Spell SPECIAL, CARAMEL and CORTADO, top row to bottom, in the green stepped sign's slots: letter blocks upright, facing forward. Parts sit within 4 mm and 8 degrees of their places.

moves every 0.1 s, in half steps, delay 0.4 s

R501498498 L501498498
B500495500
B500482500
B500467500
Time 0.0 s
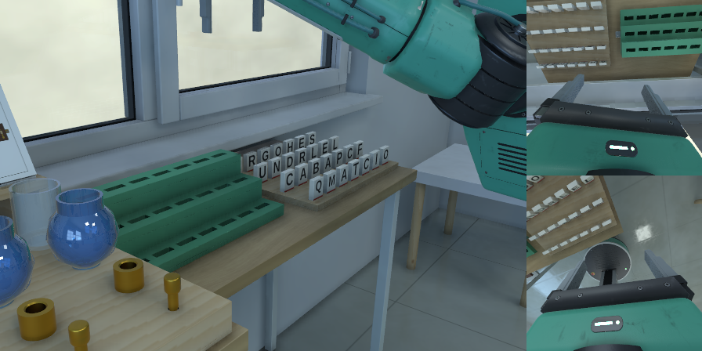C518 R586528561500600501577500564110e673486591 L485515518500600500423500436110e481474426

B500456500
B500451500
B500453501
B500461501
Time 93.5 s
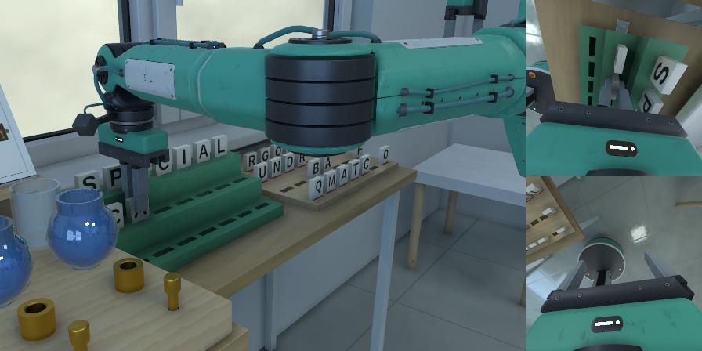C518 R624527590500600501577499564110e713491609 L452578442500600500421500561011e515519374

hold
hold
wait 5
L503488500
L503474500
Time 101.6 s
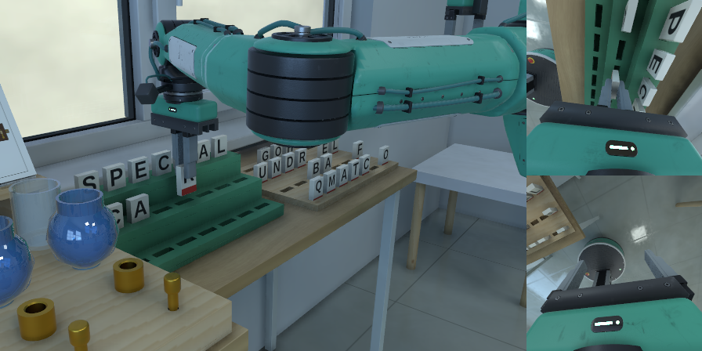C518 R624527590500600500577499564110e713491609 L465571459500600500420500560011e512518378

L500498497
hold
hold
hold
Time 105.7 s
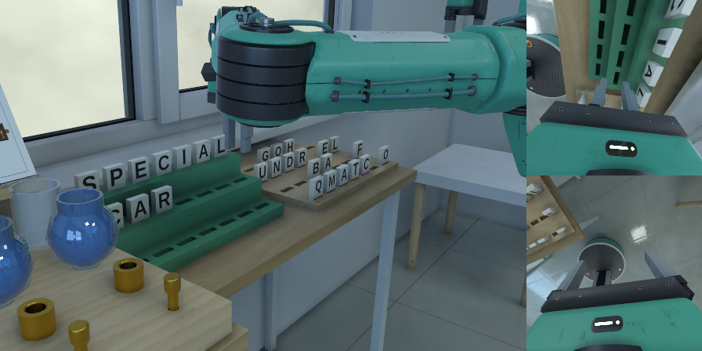C518 R624527590500600501577499564110e713491609 L493567492500600500420500561028e499517402

L570518583e485504600
L571518584
L570516583
L570514583
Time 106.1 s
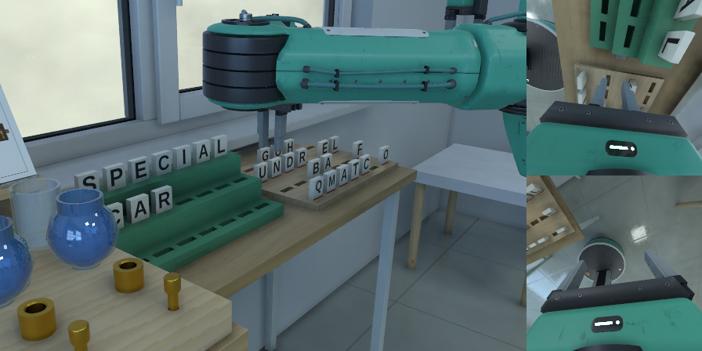C518 R624528590500600501577499564110e713491609 L509571511500600500420500561028e494517422

L566518578e508510603
L558518571e511506590
L545516556e513506574
L530512533
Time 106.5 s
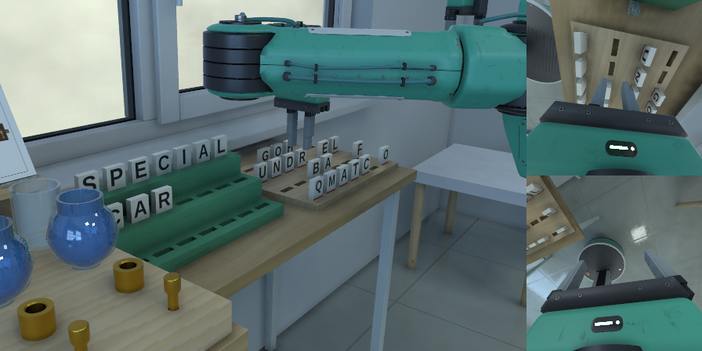C518 R624527590500600500577499564110e713492609 L524575529500600500420500561028e494519445

L516508515
hold
hold
hold
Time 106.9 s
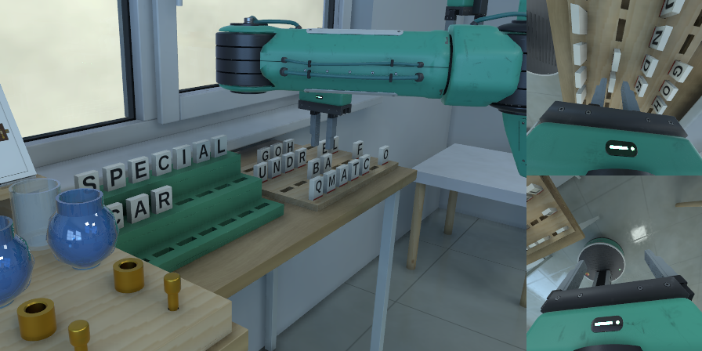C518 R624528591500600500577500564110e713491609 L536580543500600500420500561028e496520461

hold
hold
hold
L498500496
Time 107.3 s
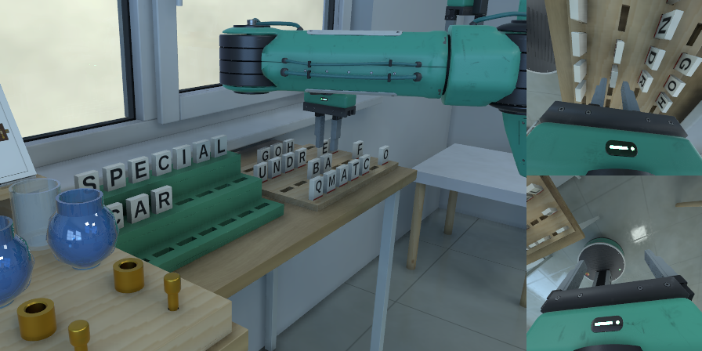C518 R624528590500600500577500564110e713491609 L537580545500600500421500561028e497520462

hold
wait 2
L501522498
L501546498500498500493
L501542498
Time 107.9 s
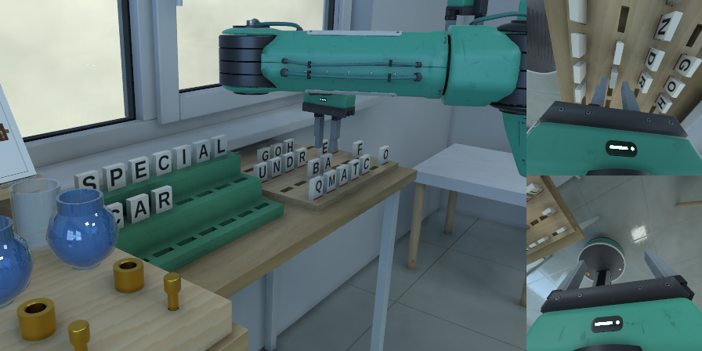C518 R624528590500600500577500564110e713491609 L537581544500600500421500561028e496520461

L500524500
hold
L501500498
L501498498500500500479
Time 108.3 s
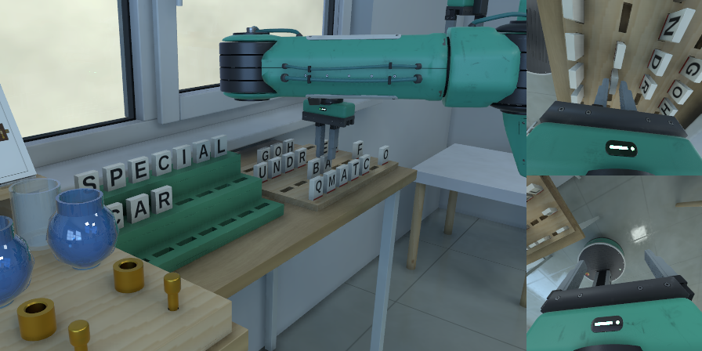C518 R624528590500600500577500564110e713491609 L537588544500600500420500560021e497524461

hold
hold
hold
L500496500
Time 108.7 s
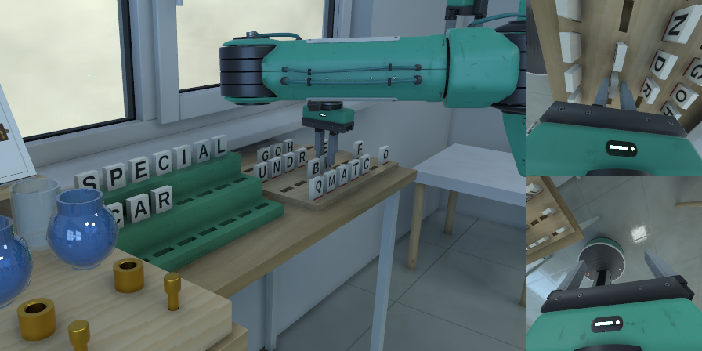C518 R624527590500600500577500564110e713491609 L537589544500600500420500560011e497525462

L501482498
L500464497
L498434496
L495412491e495458491
Re497500500 L479412471e493456467
L463430450e489470440
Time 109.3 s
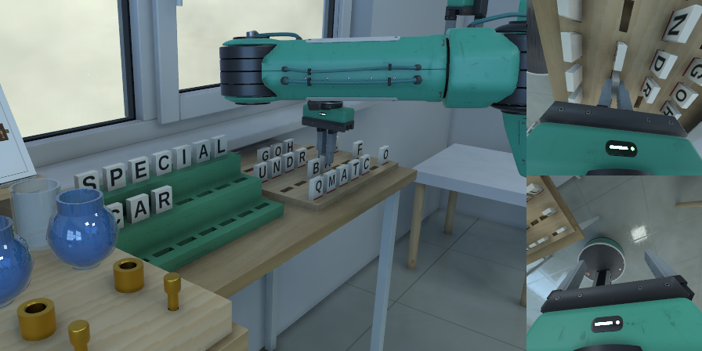C518 R624528590500600500577500564110e713491609 L537587544500600500420500560011e497523461

L446460430e489486420
L434486415e491496401
L430500412e496504395
L431502413e502506397
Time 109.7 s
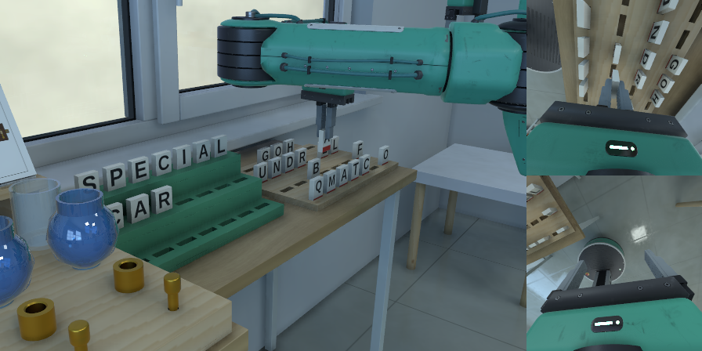C518 R624528591500600500577500564110e713491609 L534570540500600500420500560011e495515454

L431504413
L431506413
L430504414
L430504414
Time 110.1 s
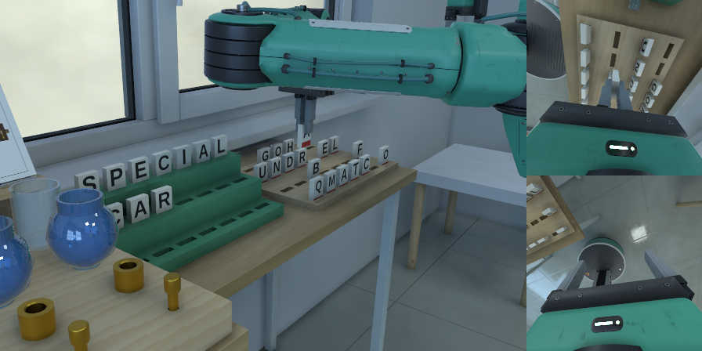C518 R624527590500600500577500564110e713491609 L519567523500600500420500560011e493515430

L431504413
L431504413
L431504413
L431504413
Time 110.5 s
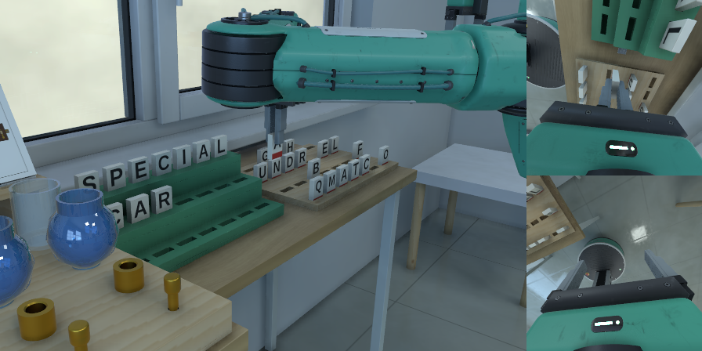C518 R624527590500600500577500564110e713491609 L503568504500600500420500560011e497517409

L431504413
L434504415
L439504422
L446506432
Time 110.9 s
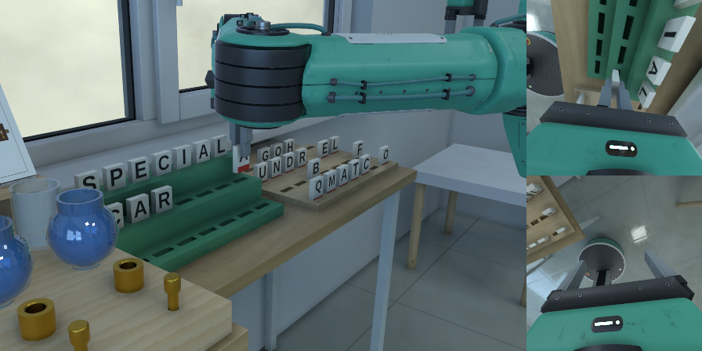C518 R624527590500600500577500564110e713491609 L487569485500600500420500560011e504519392

L463508453
L478508473
L491502488
L501498496
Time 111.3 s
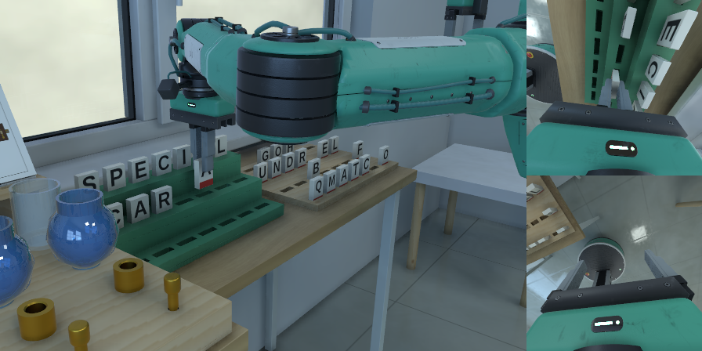C518 R624527590500600500577500564110e713491609 L472571467500600500420500560011e509519381

hold
hold
hold
hold
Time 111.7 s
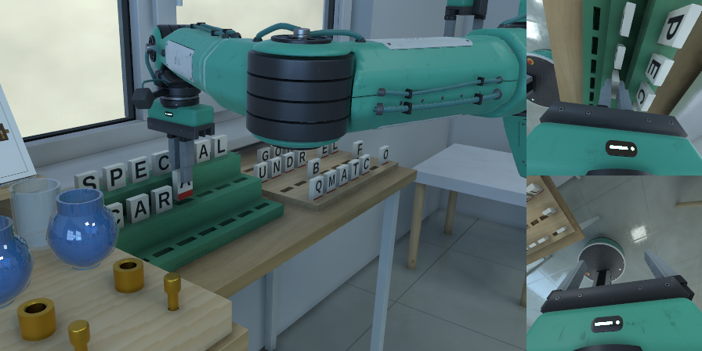C518 R624527590500600500577499564110e713491609 L467572462500600500420500560011e511519380

L503498502
L506498502
hold
L503496500
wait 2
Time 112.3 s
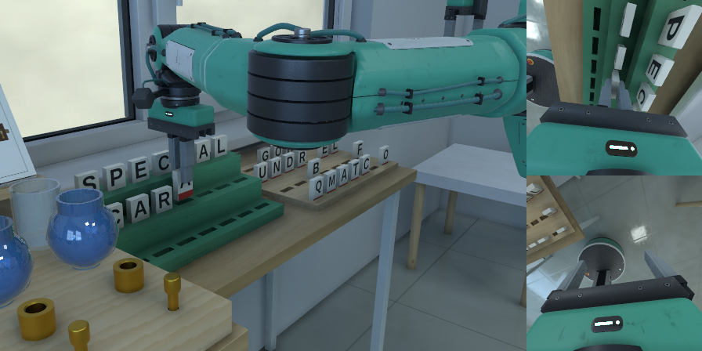C518 R624527590500600500577499564110e713491609 L467573462500600500420500560011e511519380

L502502501500502500500
L500506503
L500510503
L502512501
L501514498
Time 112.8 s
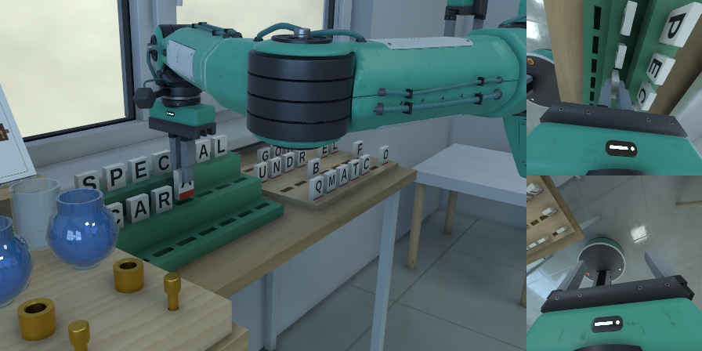C518 R624527590500600501577499564110e713491609 L468573462500600500420500560011e510519380

L501516498
L503512500
L503506500
L503502500
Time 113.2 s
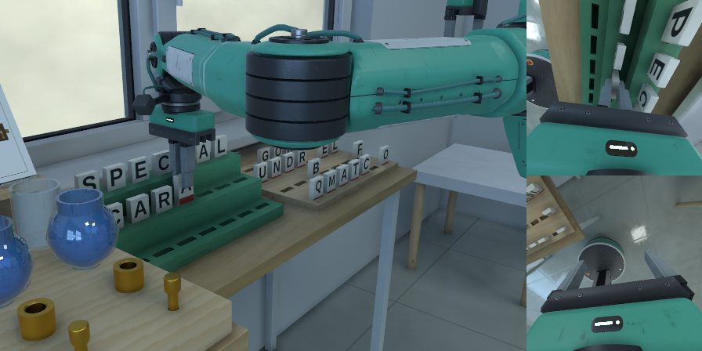C518 R624527590500600500577499564110e713491609 L467576462500600500421500561011e510519380

hold
hold
L500500500500500500510
hold
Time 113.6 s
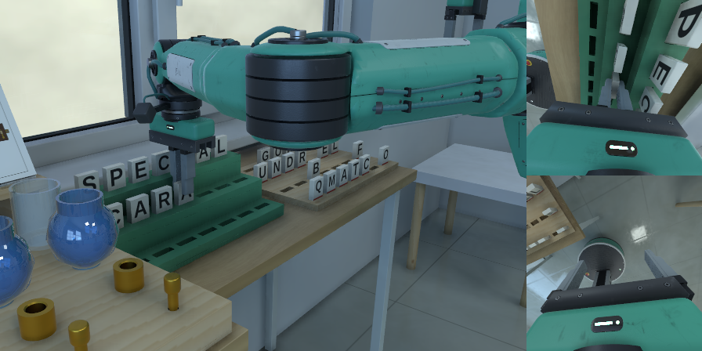C518 R624527590500600501577499564110e713491609 L467578462500600500420500561011e510519380

hold
L503496500
L503488500
L503474500
L508452503
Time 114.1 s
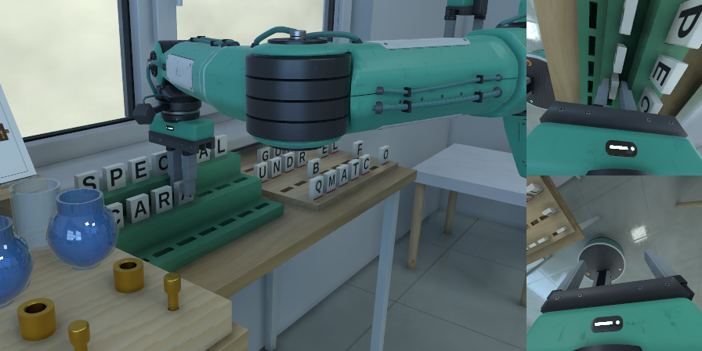C518 R624527590500600500577499564110e713491609 L467578462500600500420500561021e510520380

L517430511
L535432523
L557454540e489492517
Re500498500 L574482555500500500507e484490523
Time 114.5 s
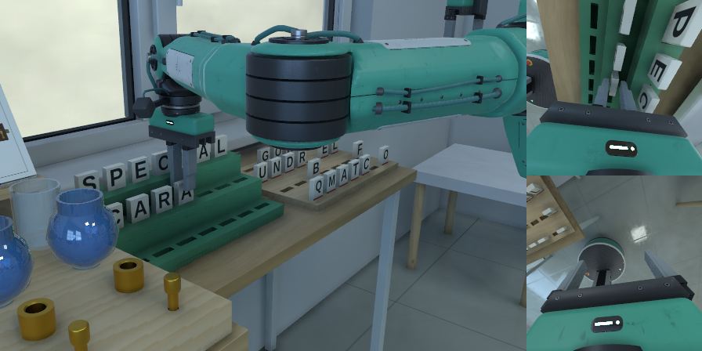C518 R624527590500600501577499564110e713491609 L468573463500600500420500561021e510519380

L583508563
L586518565
L588524566
L589524565
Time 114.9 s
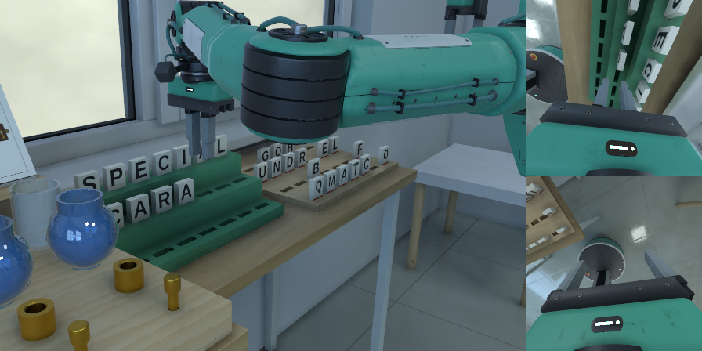C518 R624527590500600501577499564110e713491609 L479563471500600500420500561028e508517383

L589522565
L588522566e471500569
L586522565e471496576
L586522565
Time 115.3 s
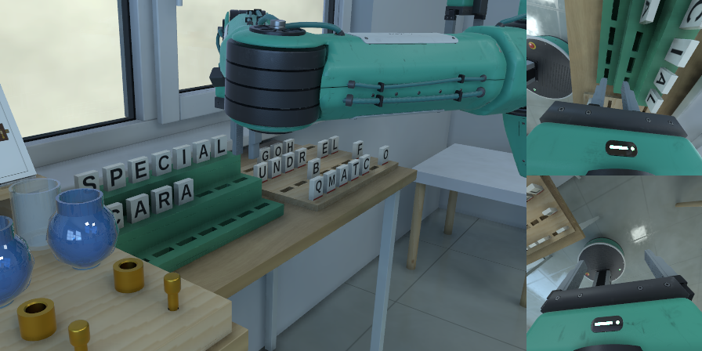C518 R624527590500600500577499564110e713491609 L498568485500600500420500560028e503518393

L586522565
L583522563
L574522555
L557518540
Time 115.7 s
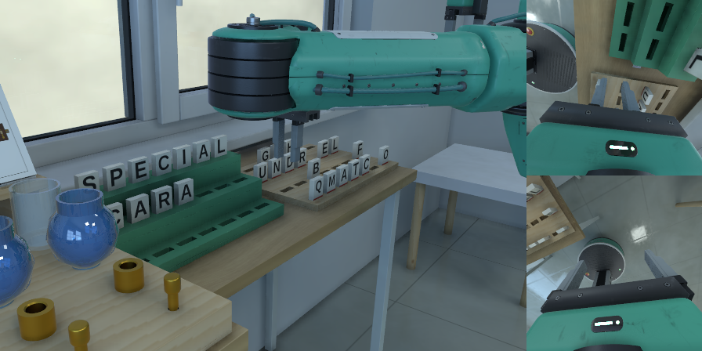C518 R624528590500600500577499564110e713491609 L517574499500600500420500560028e497518409

L539514525
L519510512
L508504503
hold
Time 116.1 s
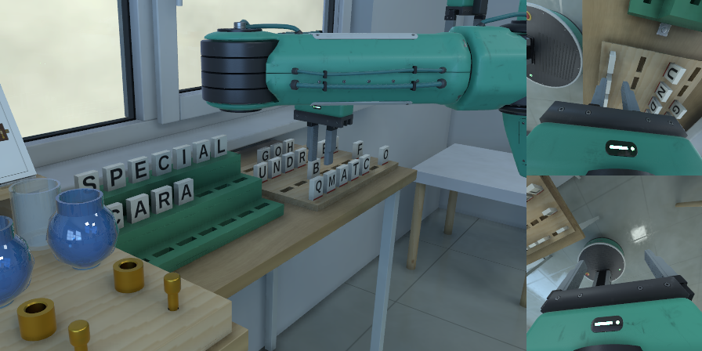C518 R624528590500600500577500564110e713491609 L533579511500600500420500560028e494520428

hold
hold
hold
hold
L500498497
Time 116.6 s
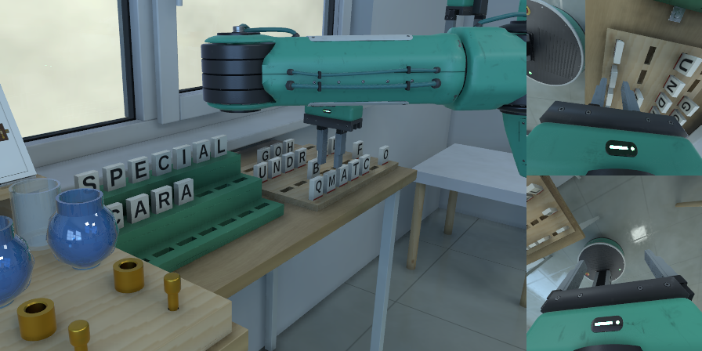C518 R624527590500600500577500564110e713491609 L536580513500600500420500561028e493521431

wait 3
L500524500
L500548500500500500493e499514502
L501544498
L501524498
